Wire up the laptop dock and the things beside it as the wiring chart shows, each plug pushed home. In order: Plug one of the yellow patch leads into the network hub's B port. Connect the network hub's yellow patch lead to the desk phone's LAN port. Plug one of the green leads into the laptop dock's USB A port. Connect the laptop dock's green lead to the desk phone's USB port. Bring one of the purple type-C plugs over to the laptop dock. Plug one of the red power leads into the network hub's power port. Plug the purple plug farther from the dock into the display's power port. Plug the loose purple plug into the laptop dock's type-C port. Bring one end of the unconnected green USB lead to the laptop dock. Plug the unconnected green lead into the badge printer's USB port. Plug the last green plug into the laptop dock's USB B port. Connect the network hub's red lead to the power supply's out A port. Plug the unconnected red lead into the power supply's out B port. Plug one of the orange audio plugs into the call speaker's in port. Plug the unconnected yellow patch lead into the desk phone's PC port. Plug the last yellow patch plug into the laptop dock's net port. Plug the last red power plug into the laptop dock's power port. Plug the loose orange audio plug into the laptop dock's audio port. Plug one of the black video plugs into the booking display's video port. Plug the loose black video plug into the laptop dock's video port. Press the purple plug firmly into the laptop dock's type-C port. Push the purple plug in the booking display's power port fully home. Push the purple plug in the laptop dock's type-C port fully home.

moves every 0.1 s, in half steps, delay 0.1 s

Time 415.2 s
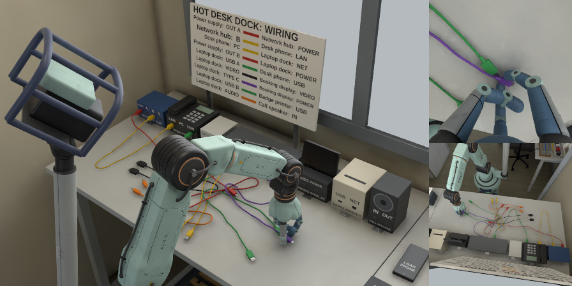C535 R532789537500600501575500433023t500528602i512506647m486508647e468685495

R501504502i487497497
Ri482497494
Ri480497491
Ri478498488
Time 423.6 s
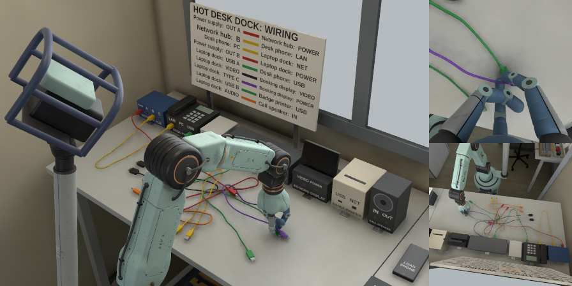C535 R524786543500600501575501433014t500528602i509505647m495502647e465683494

Ri508504499m489507499
Rm489507499
Rm491506500
hold
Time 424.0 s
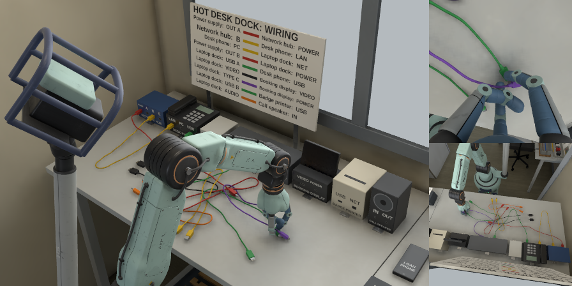C535 R524786543500600501575501433024t500529602i515508646m486507646e465683494

hold
Rm499501500
hold
hold
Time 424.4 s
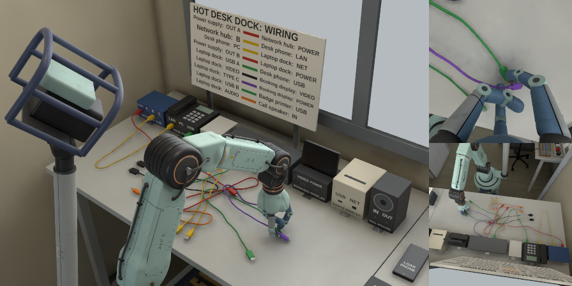C535 R524786543500600501575501433028t500529602i517509646m484509647e465683494

hold
hold
hold
hold
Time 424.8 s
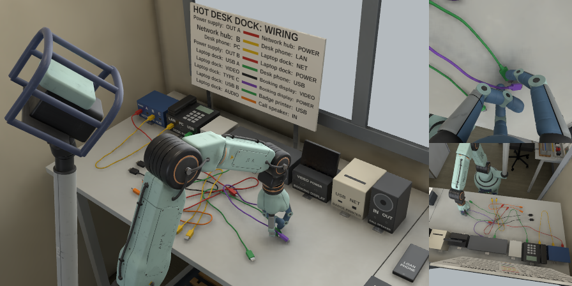C535 R524786543500600501575501433028t500528602i517509646m483509647e465683494

hold
hold
R500496500
R499494503
R500496507
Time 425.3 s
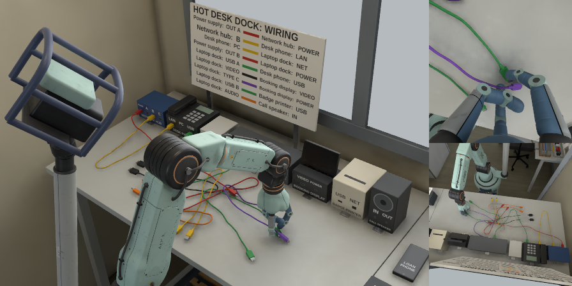C535 R524786543500600501575501433028t500529602i517509646m483509647e464683494

R500498512
R499500510502500499500
R497502506506500494500
R497504502512500488500
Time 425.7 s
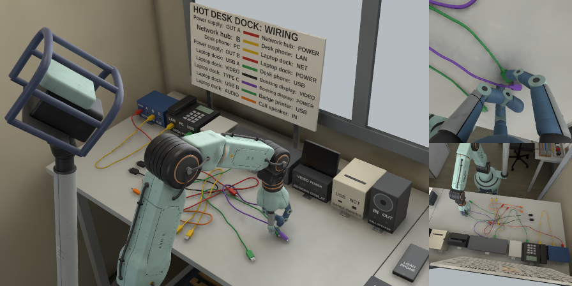C535 R524785545501600502575501433028t500528602i517509646m483510647e465683494

R497504499515500486500
R498504497519500484500
R498506497520500483500
R497506495519500484500
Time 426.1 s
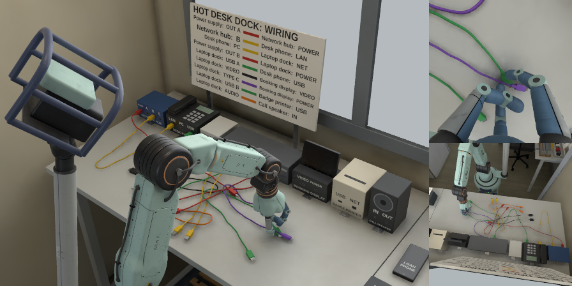C535 R524786545512598514575500433028t500529602i517509646m483509646e460680490

R496506498517500485500
R497504499510500489500
hold
hold
